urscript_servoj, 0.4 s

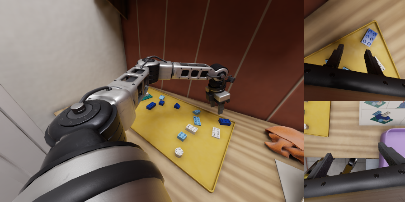R joints -22 142 56 129 -52 58 32, 327 -91 247, 27 22 -94, 64 -77 0, 110. L joints 94 50 -97 77 -89 68 7, 587 304 79, 31 -12 -94, -34 -94 0, 50. Torso joints 325. Base. Head 62 34. Camera 81 78 417, 39 74 -56, 88 -47 0
servoj([-0.3901, 2.4713, 0.9825, 2.2508, -0.9122, 1.0126, 0.5654]) # right
rq_move(0) # right
servoj([1.6410, 0.8778, -1.6901, 1.3435, -1.5518, 1.1788, 0.1201]) # left
rq_move(138) # left
set_torso([0.325])
set_base([0.000, 0.000, 0.0000])
set_head([1.0848, 0.5886])

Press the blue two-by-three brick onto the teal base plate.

servoj([-0.3906, 2.4717, 0.9823, 2.2516, -0.9126, 1.0113, 0.5660]) # right
servoj([1.6047, 0.7034, -1.6815, 1.1458, -1.4350, 1.1546, -0.2161]) # left
